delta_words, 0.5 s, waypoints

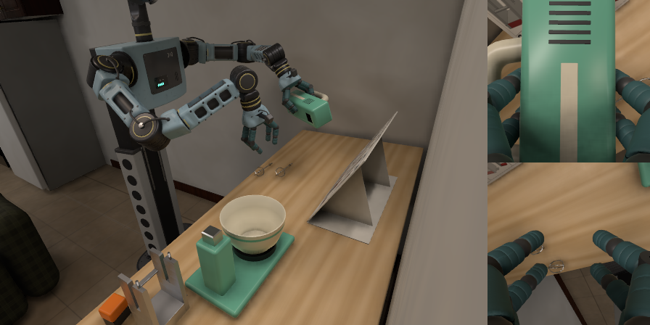R 34 384 847, 21 97 11, -82 24 -51, 44, tips 19 -30 131, 19 30 131, -19 30 131, -19 -30 131. L 202 340 1087, 45 82 -36, -88 34 -33, 64, tips 19 40 130, 19 -41 131, -19 -41 131, -19 40 131. Base. Camera 625, -4 47 88, 100 8 0

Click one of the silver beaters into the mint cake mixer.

R left 1t500500500i500500501m500500501r500500500 L left 1 up 2 tipaway 0 close 15t500455483i500564464m500564463r500437465 B535465652
